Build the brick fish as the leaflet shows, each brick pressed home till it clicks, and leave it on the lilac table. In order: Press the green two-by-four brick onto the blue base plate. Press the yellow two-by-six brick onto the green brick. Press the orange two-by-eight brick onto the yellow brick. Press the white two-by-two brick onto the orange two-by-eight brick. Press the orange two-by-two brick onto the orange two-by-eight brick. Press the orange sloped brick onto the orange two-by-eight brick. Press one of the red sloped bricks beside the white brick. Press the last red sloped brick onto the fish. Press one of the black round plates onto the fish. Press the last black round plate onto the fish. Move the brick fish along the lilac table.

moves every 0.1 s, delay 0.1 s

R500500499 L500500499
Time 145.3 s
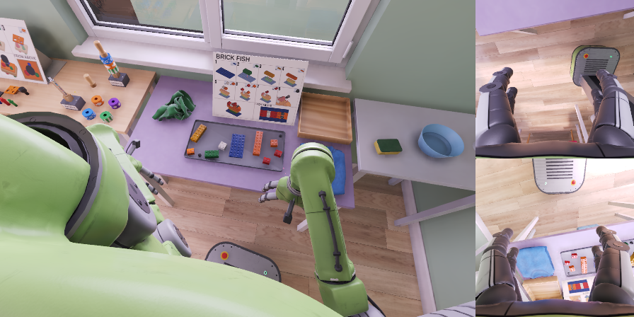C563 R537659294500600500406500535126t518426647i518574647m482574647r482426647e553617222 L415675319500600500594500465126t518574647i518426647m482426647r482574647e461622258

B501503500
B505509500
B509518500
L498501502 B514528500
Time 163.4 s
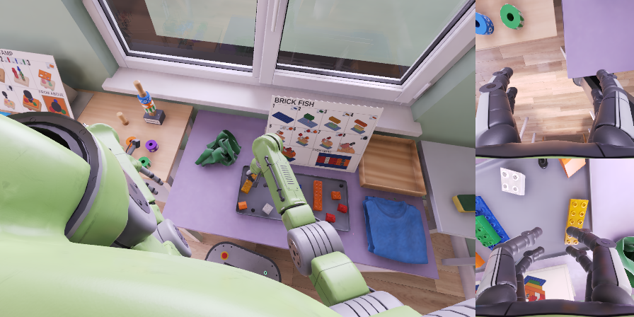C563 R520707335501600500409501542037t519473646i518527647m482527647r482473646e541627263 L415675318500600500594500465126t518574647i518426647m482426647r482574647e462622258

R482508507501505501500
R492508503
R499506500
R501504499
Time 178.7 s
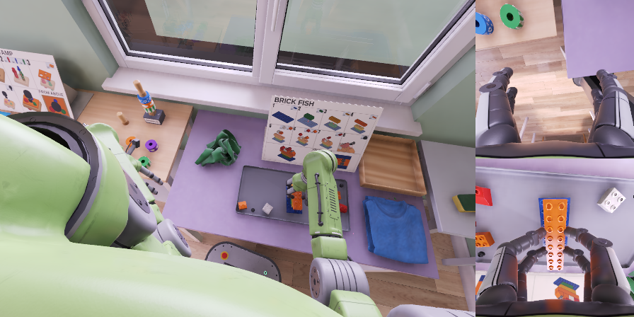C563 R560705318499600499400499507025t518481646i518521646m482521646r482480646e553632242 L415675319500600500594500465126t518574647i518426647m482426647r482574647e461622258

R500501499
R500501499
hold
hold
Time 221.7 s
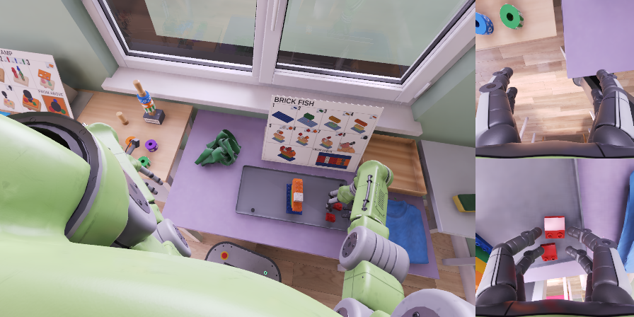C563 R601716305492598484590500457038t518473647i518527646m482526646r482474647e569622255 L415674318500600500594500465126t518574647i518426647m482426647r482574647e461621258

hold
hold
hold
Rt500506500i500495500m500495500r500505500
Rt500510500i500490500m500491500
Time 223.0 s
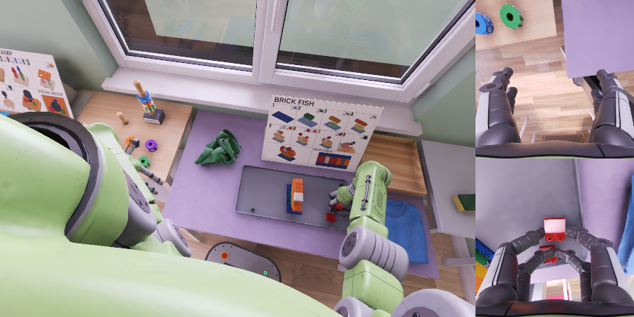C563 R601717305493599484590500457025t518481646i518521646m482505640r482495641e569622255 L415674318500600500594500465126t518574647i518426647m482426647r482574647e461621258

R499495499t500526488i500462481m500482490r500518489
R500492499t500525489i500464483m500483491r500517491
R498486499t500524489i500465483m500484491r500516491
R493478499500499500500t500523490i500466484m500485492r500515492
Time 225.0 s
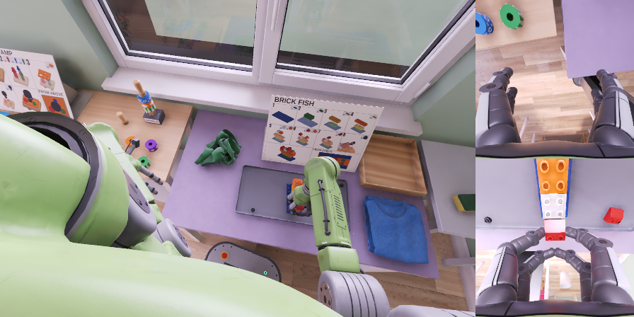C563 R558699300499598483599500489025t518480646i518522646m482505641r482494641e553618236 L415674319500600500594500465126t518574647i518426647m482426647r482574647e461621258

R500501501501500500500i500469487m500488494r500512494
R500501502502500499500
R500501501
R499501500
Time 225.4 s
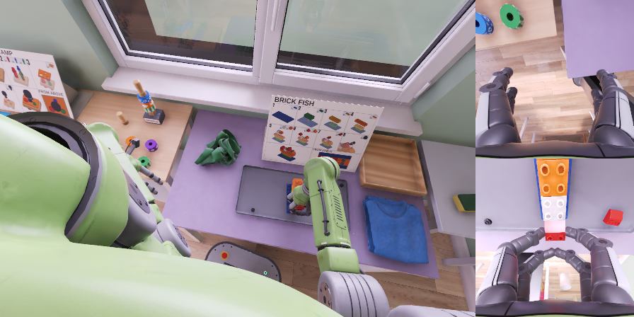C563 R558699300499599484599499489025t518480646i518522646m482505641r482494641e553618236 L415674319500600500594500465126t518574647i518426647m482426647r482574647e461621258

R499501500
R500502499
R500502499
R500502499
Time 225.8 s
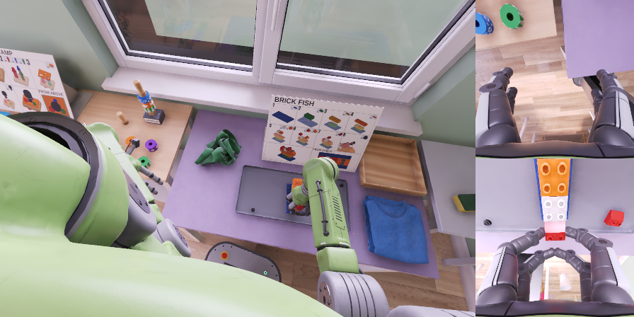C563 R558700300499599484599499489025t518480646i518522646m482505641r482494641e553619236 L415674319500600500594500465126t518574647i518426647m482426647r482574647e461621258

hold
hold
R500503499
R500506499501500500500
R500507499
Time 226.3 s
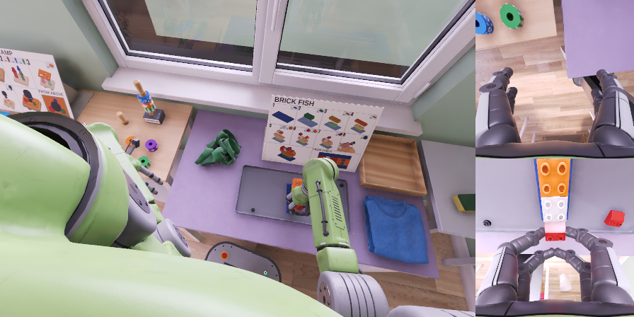C563 R558701301499599485599499489025t518481646i518522646m482505641r482494641e553619236 L415674319500600500594500465126t518574647i518426647m482426647r482574647e461621258

R500507499t500521492i500468486m500487493r500514493
R501506500497500500500
R501506500496500501500
R501507499501500502500
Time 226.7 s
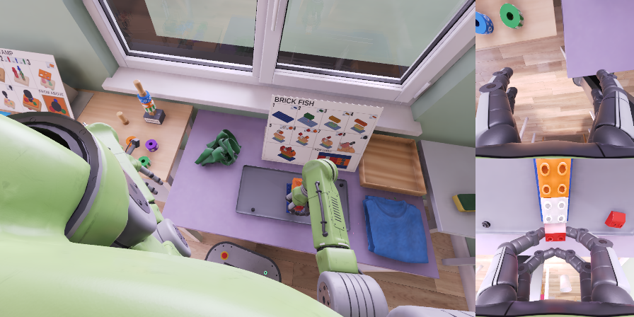C563 R558702301500599485599499489025t518481646i518522646m482505641r482494641e553619237 L415674319500600500594500465126t518574647i518426647m482426647r482574647e462621259

R501507497505500503500
R500507497504500498500
R499507498499500493500
R499506499493500497500
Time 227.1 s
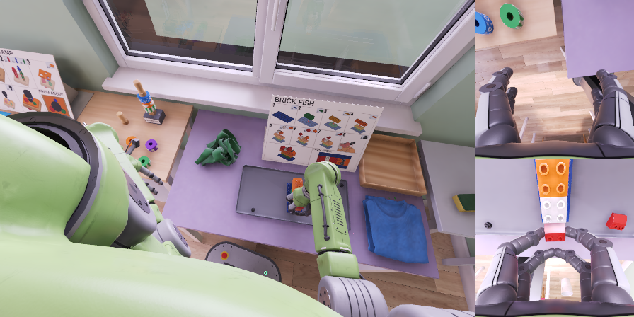C563 R558702301499599490599500489025t518480646i518521646m482505641r482494641e553620234 L415674319500600500594500465126t518574647i518426647m482426647r482574647e462621259

R501505500490500503500t501521491i500469487r500513493
R501504499495500504500
R500502498502500501500i500470487m500488493r500512493
R500501497503500500500
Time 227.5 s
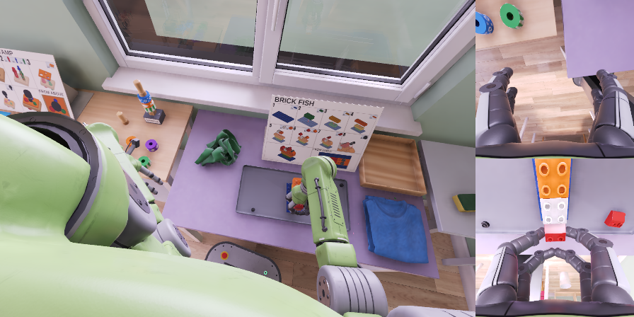C563 R558701301500599483599499489025t518481646i518522646m482505641r482494641e553619237 L415675319500600500594500465126t518574647i518426647m482426647r482574647e462621258

R500500497
hold
Ri500469486m500487493r500513493
hold
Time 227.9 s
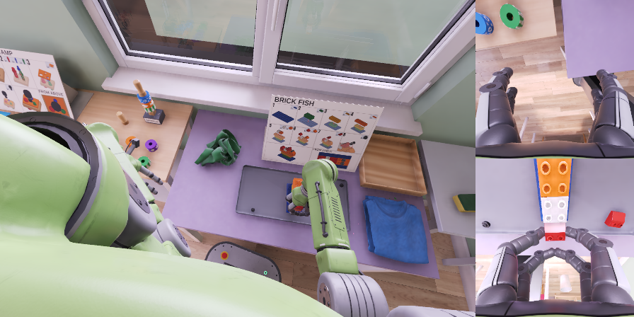C563 R558701301500599485599499489025t519481646i518522646m482505641r482494641e552619236 L415674319500600500594500465126t518574647i518426647m482426647r482574647e461621258

hold
Rt500511496i500483495m500493497r500507497
R500499499t500501500i500499500m500499500r500501500
Rt500499500i500501500m500501500r500499500
Rt500499500i500501500m500501500r500499500
R501498500t500498500i500501500m500502500r500498500
R501496500t500498500i500502500m500502500r500498500
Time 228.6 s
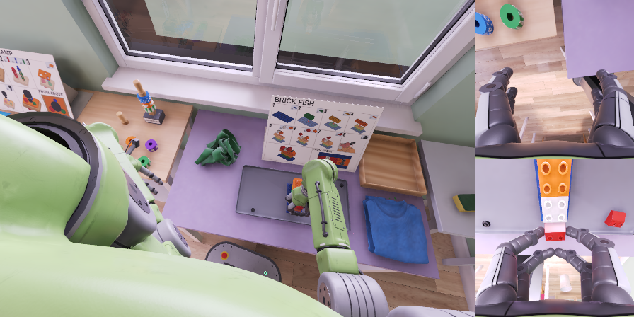C563 R558701300500599485599499489030t519478647i518524646m482507642r482492642e553619236 L415674319500600500594500465126t518574647i518426647m482426647r482574647e461621258

R500492499t500494499i500506499m500513502r500488502
R502487498t500495500i500505500m500516504r500485504
R512482497498502500500t500497500i500502500m500515504r500486503
R523481495497504501500i500499501m500510503r500491503
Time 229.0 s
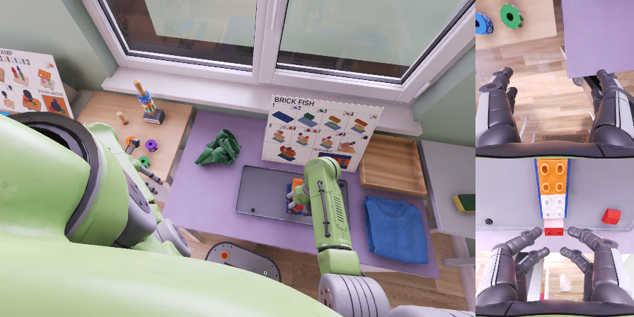C563 R559697300500599485599499489040t519473646i518528646m482519644r482481645e553617235 L415674319500600500594500465126t518574647i518426647m482426647r482574647e461621258

R537489492495505501500r500495501
R547499490493507502500i500499500m500503501r500497501
R551510490493508502500
R549518490494507501500
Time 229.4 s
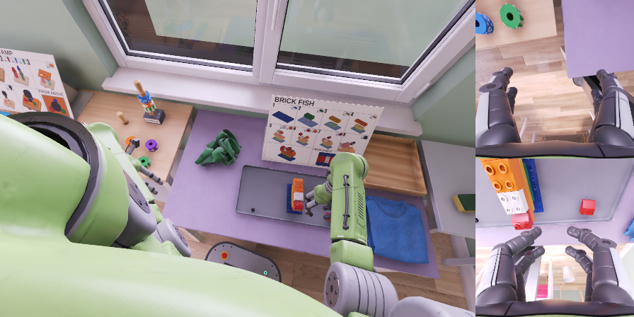C563 R576694297495597477598500480039t519472647i518527647m482526647r482474646e555615239 L415674319500600500594500465126t518574647i518426647m482426647r482574647e462621258

R541525491495506501500m500501500
R531528493496504500500
R519525496498502500500
R509520498499501499500e505511506 Le500499500
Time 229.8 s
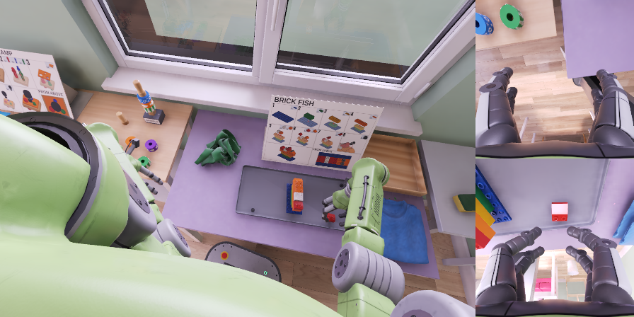C563 R591704293491595471596501472039t519472647i518527646m482527647r482474647e562619247 L415674318500600500594500465126t518574647i518426647m482426647r482574647e461621258

R502513499
R500508499
R500504499
hold
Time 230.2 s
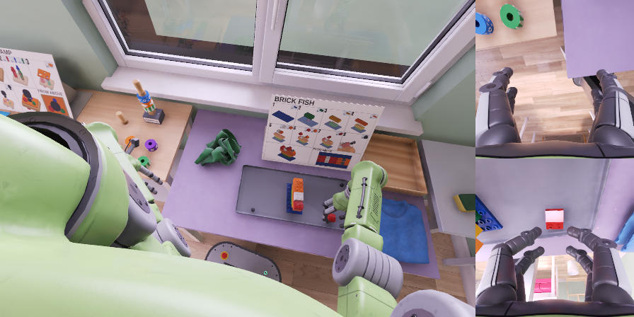C563 R593709293491595470596500471039t519472647i518527646m482527647r482474647e564621249 L415674318500600500594500465126t518574647i518426647m482426647r482574647e461620258

R500501500
hold
hold
hold
R500503499
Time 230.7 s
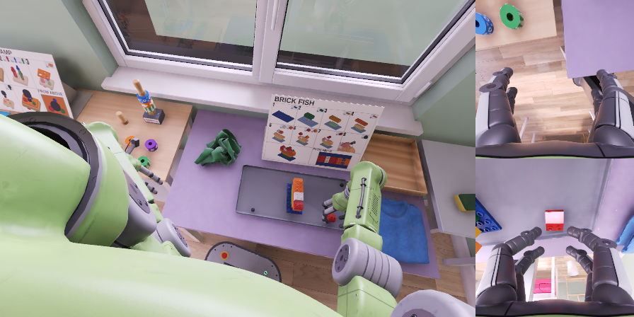C563 R593710293491595470596500471039t519472647i518527646m482527647r482474647e564621249 L415674319500600500594500465126t518574647i518426647m482426647r482574647e461620258

R500507499
R500510499
R500512500
R500510499
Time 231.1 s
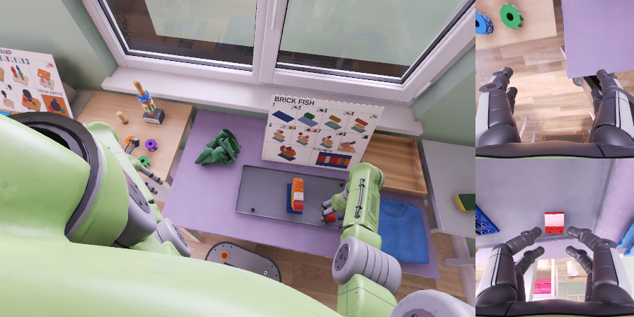C563 R593712293491595470596500471039t519472647i518527646m482527647r482474647e565622250 L415674319500600500594500465126t518574647i518426647m482426647r482574647e461620258

R500506499
hold
hold
hold
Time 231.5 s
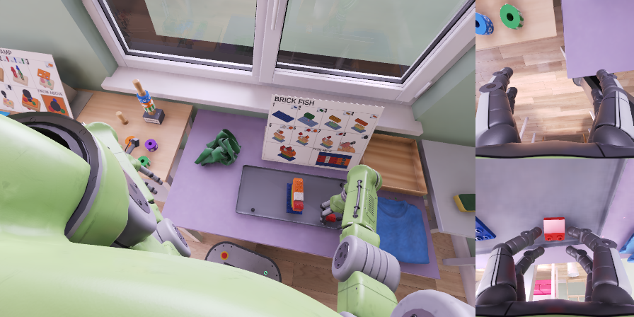C563 R593715293491595470596500471039t519472647i518527646m482527647r482474647e565623250 L415674318500600500594500465126t518574647i518426647m482426647r482574647e461620258

Rt500506500i500495500m500495500r500505500
Rt500511500i500490500
Rt500505500i500495500m500495500r500505500
Rt499500500i500499500m500495500r500505500
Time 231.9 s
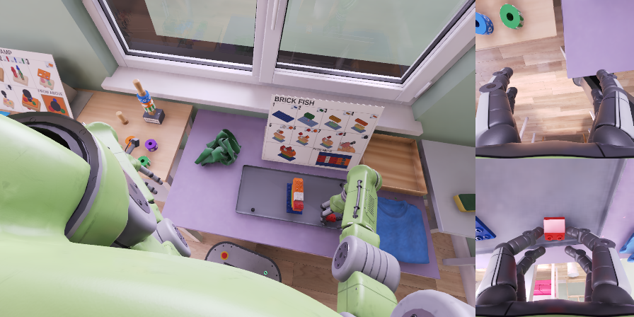C563 R593715293491595470596500471029t519478647i518523647m482523647r482477647e565623251 L415674319500600500594500465126t518574647i518426647m482426647r482574647e461620258

R500500499m500495500r500505500
Rt500508497i500490497m500492497r500508497
Rt500522491i500471488m500474488r500525488
Rt500533484i500456475m500461476r500539476
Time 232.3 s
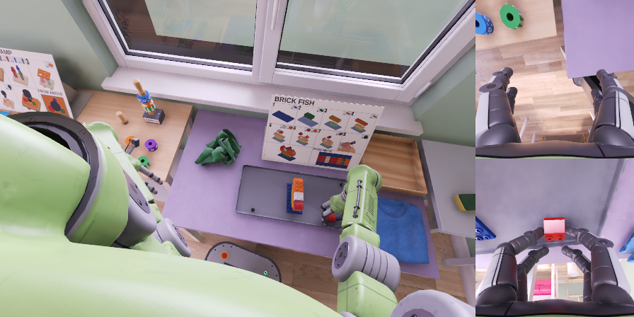C563 R593716294491595470596500471028t518479646i518522647m482516645r482485645e565623251 L415674319500600500594500465126t518574647i518426647m482426647r482574647e461620258

Rt500535481i500452469m500464475r500536475
R500498499t500533482i500453471m500473482r500527482
R500495499t500530484i500456475m500476485r500524485
R500492499t500528487i500459478m500478488r500521488
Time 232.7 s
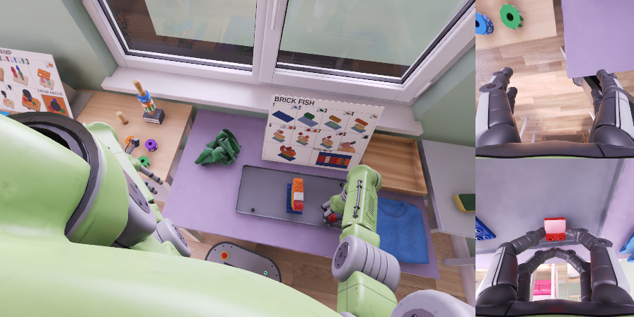C563 R593715293491595470596500471025t518481646i518522646m482505640r482496640e565623251 L415674318500600500594500465126t518574647i518426647m482426647r482574647e461620258

R499486500500497500500t500527488i500461480m500480489r500520489
R497478502500492500500t500526489i500462481m500481490r500519490
R493473505500483500500t500525489i499463482m500482490r500518490
R489473508500472501500t500523490i499465483m500484491r500516491
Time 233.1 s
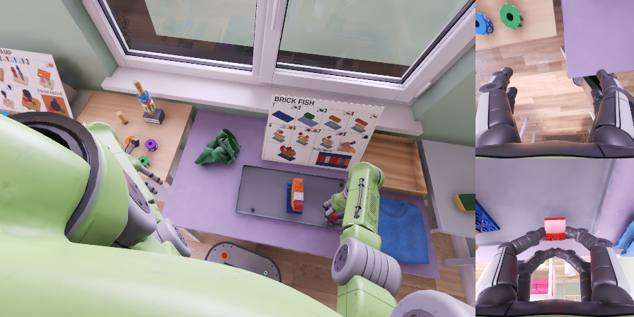C563 R592709294493595470597500477025t518481646i518522646m482505641r482495641e563621249 L415674318500600500594500465126t518574647i518426647m482426647r482574647e461620258

R486476510499464501500t500522491i499467485m500486493r500514493
R484479511499459500500t500520492i499469487m500488494r500512494
R484481511500456500500i499470487m500489494r500511494
R484483511500456500500t500519492i499472488m500490495r500510495
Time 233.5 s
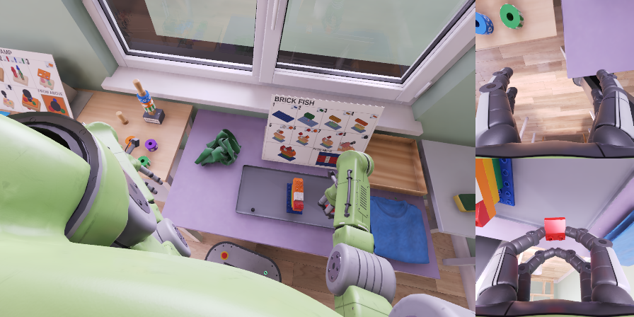C563 R587698299511595471594500535025t518481646i518522646m482506642r482495641e557620245 L415674318500600500594500465126t518574647i518426647m482426647r482574647e461620258

R484486511500456500500t500518493i499473489m500491496r500509496
R485487511500456500500i499473489r500508496
R485489511500456501500i499474489m500492496
R485490511499457501500t500517493i499474490
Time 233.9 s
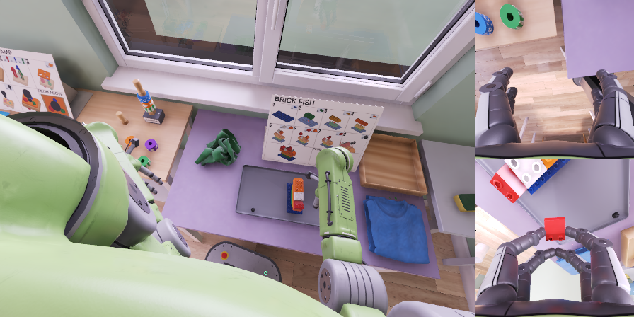C563 R581692304525595482559499581026t518480646i518522646m482506642r482495642e554620240 L415674319500600500594500465126t518574647i518426647m482426647r482574647e461620258

R485491510500456500500i499475490r500507496
R485492510500456500500i499475490m500493496
R486493510500456500500t500517494i498475491
R486494511500456500500i498474490m500492496r500508496
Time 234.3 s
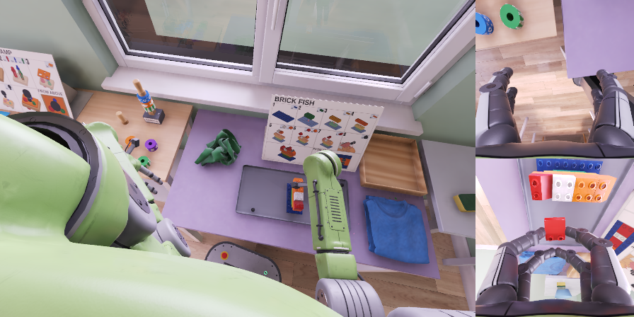C563 R575688310531595501497500600026t518480646i518522646m482506642r482494642e552622232 L415674319500600500594500465126t518574647i518426647m482426647r482574647e461620258

R486495511500456500500t501518493i498473489m500491496r500509496
R486495511500456500500i498473489
R487498511500456501500i498474489m500492496r500508496
R487500512500455501500t500517494i498474490
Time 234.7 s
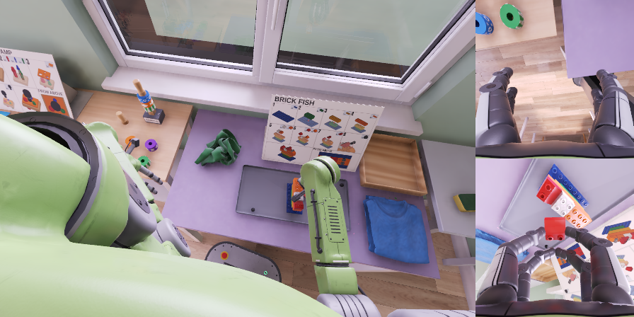C563 R568686315524595519437501577026t519480647i518522647m482506642r482495641e552624226 L415674319500600500594500465126t518574647i518426647m482426647r482574647e461620258

R488502511501459500500i498475491m500493497r500507497
R490504509501465500500i498475491
R492508506500474500500t500516494i498476491r500506497
R495512504500483500500i498477491m500494497
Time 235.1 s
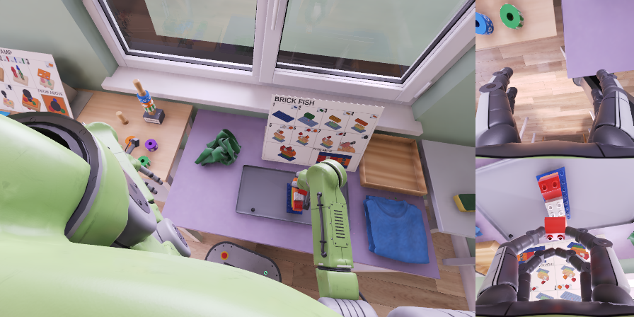C563 R562687320509595530404500528026t519480647i518522647m482506642r482494642e552626225 L415674319500600500594500465126t518574647i518426647m482426647r482574647e461620258

R498512502500491500500t500514495i498478492m500496498r500504498
R499509500i498479492
R500506499i498479493r500503499
R500503499501500500500i498479493m500496499
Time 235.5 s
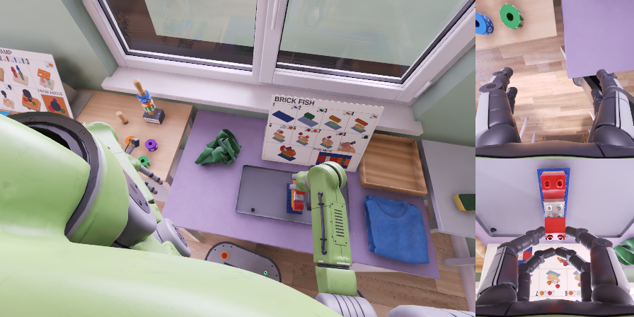C563 R561692322504595530401500512026t519480647i518522647m482507642r482494642e552627226 L415674319500600500594500465126t518574647i518426647m482426647r482574647e461620258

Ri498479493
Ri498479492
Rt499513495i498480492m500497498
R500500499i498480493m500498499r500502499
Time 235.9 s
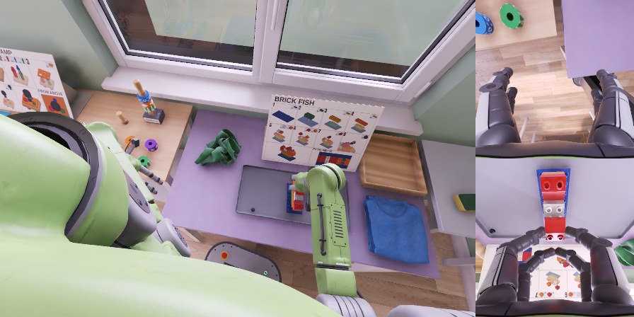C563 R561693322504595531401500512026t519480647i518522647m482506642r482494642e552628226 L415674319500600500594500465126t518574647i518426647m482426647r482574647e461620258

Rt500512496i498481494
R501500499t500513495i498481493
R501501499500499500500i498480493m500497498r500503498
Ri498480492
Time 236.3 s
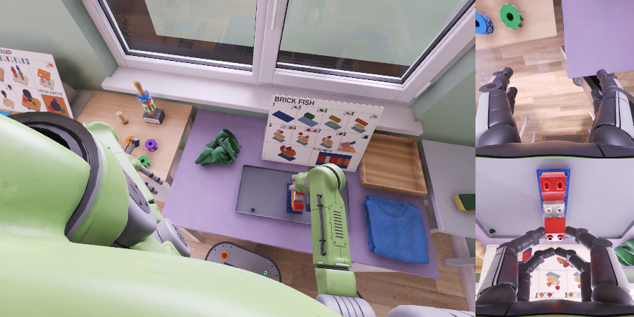C563 R561693322504595531401500512026t519480647i518522647m482507642r482494642e552628226 L415674319500600500594500465126t518574647i518426647m482426647r482574647e461620258

R500502499i498480492
R500502499t500514495i498478492m500495498r500505498
R500502499t500516494i498476491m500494497r500506497
Rt500517494i498476491m500493497r500507497
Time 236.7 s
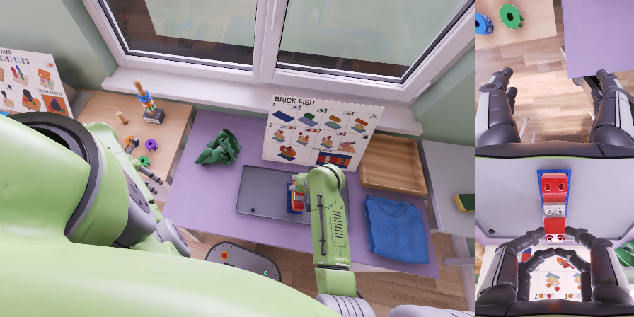C563 R561694322504595531401500511026t519480647i518522647m482507642r482494642e552628226 L415674319500600500594500465126t518574647i518426647m482426647r482574647e461620258

Ri498476490
Ri498476490
Ri498476491
Ri498476491
R500502499t500516494i498477492m500494498r500506498
R500504499501500499500i498477492
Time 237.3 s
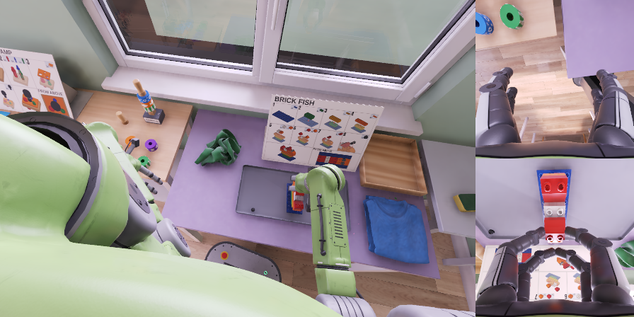C563 R561694322504595531401500511026t519480647i518522647m482506642r482494642e552628226 L415674319500600500594500465126t518574647i518426647m482426647r482574647e461620258

R500506499502500499500i498477492
R501508499i498478492m500495498r500505498
R501508499501500500500t500515495i498478493r500504498
R500506498503500500500t500514495i498479493m500496498
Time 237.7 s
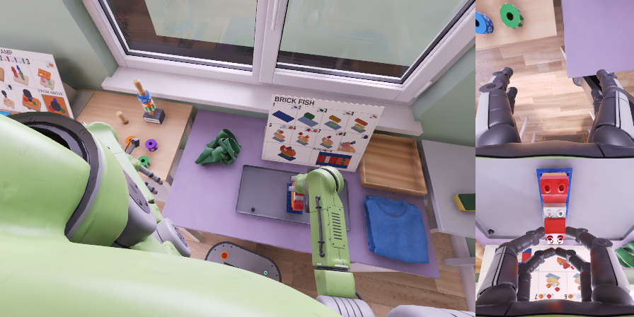C563 R561695322504594533401501511026t519480647i518522646m482506642r482494642e552628226 L415674319500600500594500465126t518574647i518426647m482426647r482574647e462620259

R500506499501500499500i498479493
R500507500495500497500i498479493r500504498
R500507501494500499500i498479493
R502507500497500505500t500515495i498478493
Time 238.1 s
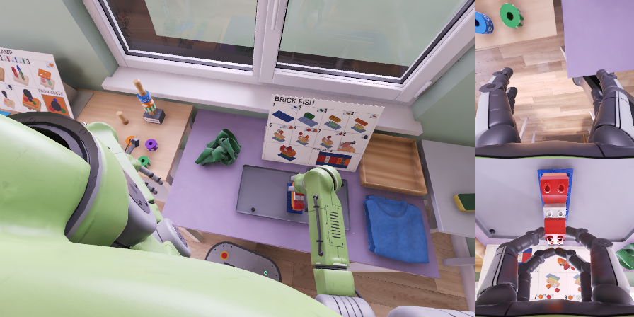C563 R561695322507595530401503511026t518480647i518522646m482507642r482494642e552628226 L415674319500600500594500465126t518574647i518426647m482426647r482574647e462620259

R502506499503500506500t500516494i498478492m500494497r500505497
R501505497508500500500i498477492r500506497
R500503497507500496500i497477492
R500502499500500498500t500517494i497476491m500493497r500507497
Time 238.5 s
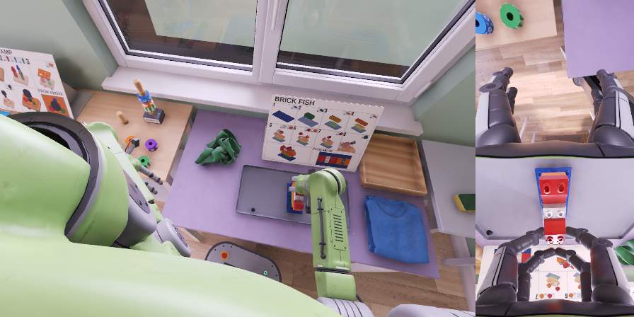C563 R561695322504593536401500511026t518480647i518522646m482506642r482494642e552629223 L415674319500600500594500465126t518574647i518426647m482426647r482574647e462620259

R500501500496500500500i497475490m500492496r500508496
R500500500497500500500i497475490
Ri497476491m500493497r500507497
R501499499i497477491
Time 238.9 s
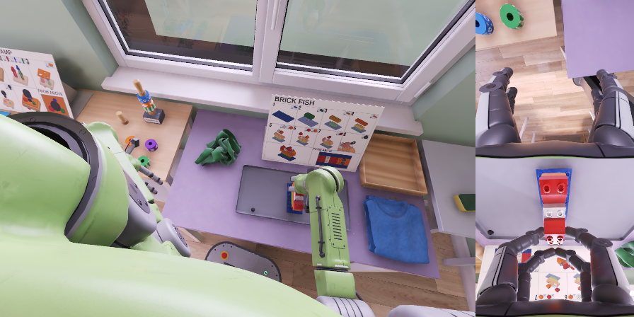C563 R561695321504595532401501511026t518480647i518521646m482506642r482494642e552628225 L415674318500600500594500465126t518574647i518426647m482426647r482574647e461620258

Ri497477491m500494497r500506497
Rt500517494i497477492
Ri497478492m500495497r500505497
R500499500t500508497i498489497m500497499r500503499
Rt500500499i500499500m500500501r500500501
R500498499t500499500i500501500m500501500r500499500
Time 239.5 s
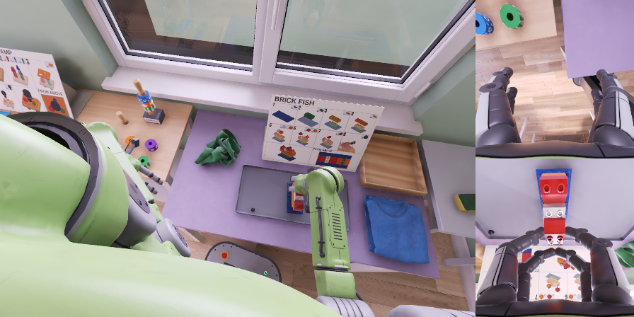C563 R561695322504595532401501511027t518479647i518522647m482507642r482494642e552628225 L415674319500600500594500465126t518574647i518426647m482426647r482574647e461620258

Rt500499500i500502500m500501500r500499500
R500498499t500499500i500502500m500502500r500498500
R500497500t500498500i500502500m500503500r500497500
R500494500t500494499i500506499m500513502r500487502
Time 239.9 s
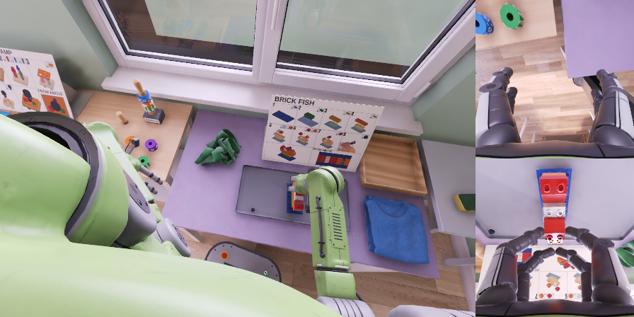C563 R561694322504594532401501511032t518477647i518524647m482508643r482492642e552628225 L415674319500600500594500465126t518574647i518426647m482426647r482574647e461620258

R500490499t500496500i500505500m500515503r500485503
R504485499499503500500i500502500m500514503r500486503
R512481501499507499500i500499500m500509502r500491502
R525484503498515499500r500495501
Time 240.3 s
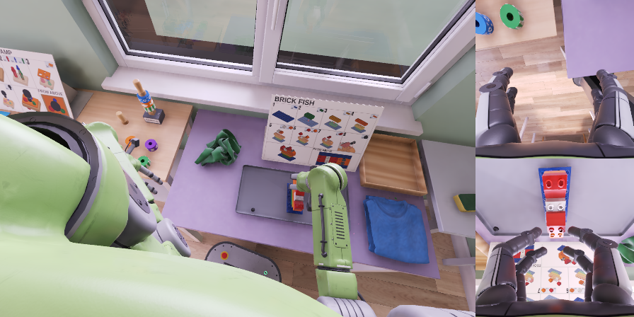C563 R563688322506595532401501516040t518472647i518528647m482524646r482476646e552627225 L415674319500600500594500465126t518574647i518426647m482426647r482574647e461620258

R541495505496525498500r500497501
R550504507495531498500
R552509508495532498500t500500499
R552513507495532498500
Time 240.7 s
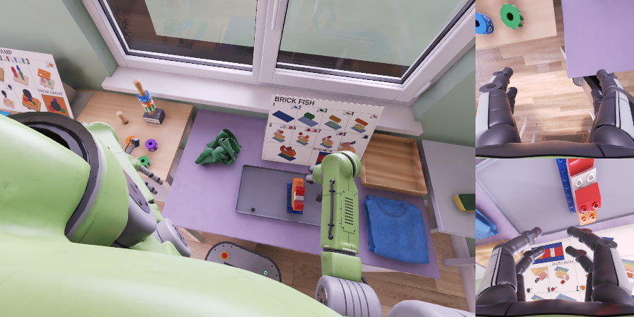C563 R583689325519596520416505554039t518473647i518527646m482526646r482474646e554625237 L415674319500600500594500465126t518574647i518426647m482426647r482574647e461620258

R552515507495532499500
R551517507495532499500
R550520507495531500500
R546522506495528500500
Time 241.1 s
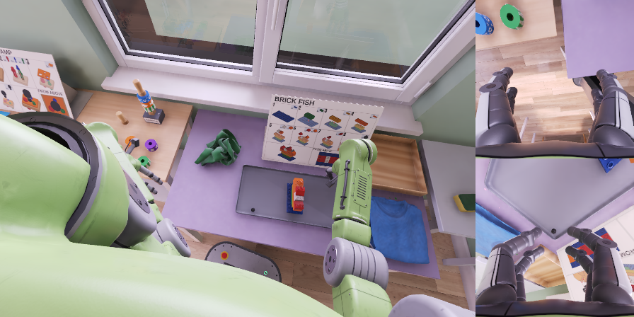C563 R605697327524597501450511586039t518473646i518527646m482526646r482474646e563623256 L415674319500600500594500465126t518574647i518426647m482426647r482574647e461620258

R539523505496523500500
R528522503498517500500
R517519501499510500500
R508515500500505500500
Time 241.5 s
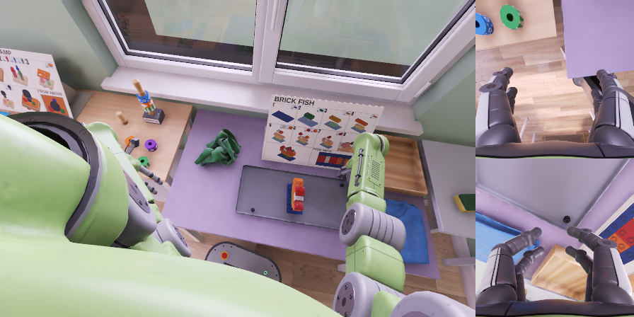C563 R617705328522597490473516595039t518473646i518527646m482526646r482474646e571620267 L415674318500600500594500465126t518574647i518426647m482426647r482574647e461620257

R502510499
R500505499
R499503499
hold
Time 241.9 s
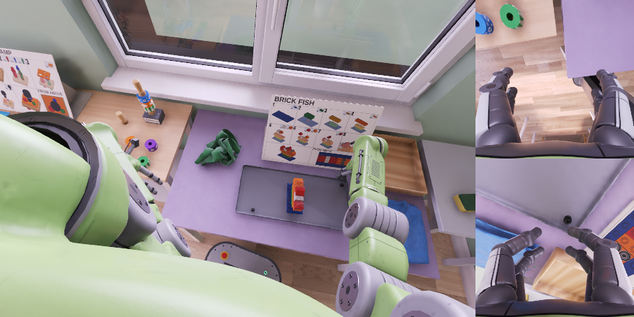C563 R619709329522597490476516596039t518473646i518527646m482526646r482474646e573620271 L415674318500600500594500465126t518574647i518426647m482426647r482574647e461620258

hold
hold
hold
R500504500
R500508500
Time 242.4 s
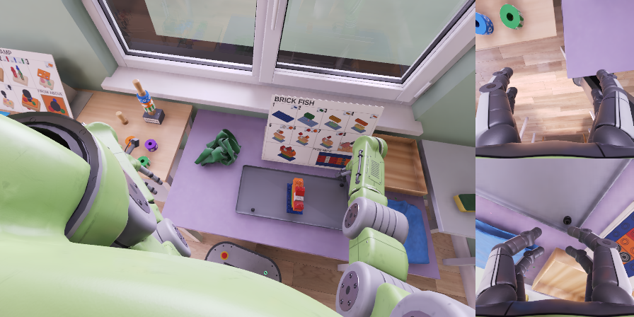C563 R619710329522597490476515596039t518473646i518527646m482526646r482474646e574620271 L415674318500600500594500465126t518574647i518426647m482426647r482574647e461620258

R499509500
R499508500
R500506499
R500504498
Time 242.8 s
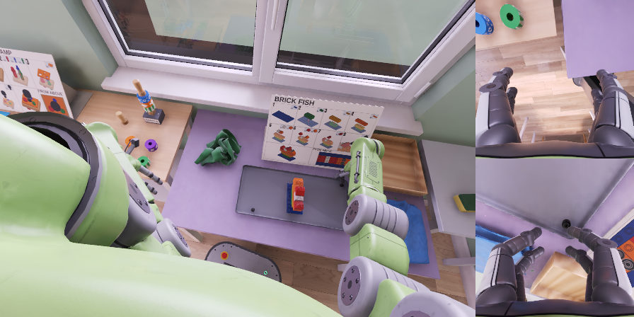C563 R619714329522597490476516596039t518473646i518527646m482526646r482474646e574620273 L415674318500600500594500465126t518574647i518426647m482426647r482574647e461620258

hold
R499499497
R499499493
R499499490
